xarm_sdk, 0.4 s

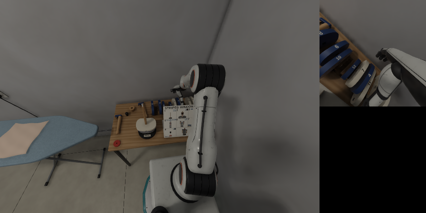R 719 -127 170, -14 -13 -98, 98 9 -15, 136, tips 21 -41 161, 30 172 159, 6 173 161, -18 174 155, -41 170 127. Base. Camera 19 146 920, 64 -8 -77, -13 -99 0
arm.set_servo_cartesian([718.5, -127.5, 170.1, -171.3, 6.5, 96.4])
arm.set_gripper_position(850)
arm.move_thumb(21.5, -41.3, 160.7)
arm.move_index(30.1, 172.4, 159.4)
arm.move_middle(6.0, 173.1, 160.9)
arm.move_ring(-17.9, 173.9, 155.3)
arm.move_little(-41.1, 170.0, 127.3)
base.move(0.0, 0.0, 0.0)

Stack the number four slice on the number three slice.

arm.set_servo_cartesian([719.5, -128.4, 149.3, -171.3, 6.5, 96.4])
arm.move_thumb(21.5, -41.5, 160.6)
arm.move_ring(-17.9, 173.8, 155.4)
arm.move_little(-41.8, 170.5, 126.9)
base.move(0.0, -0.1, 0.0)
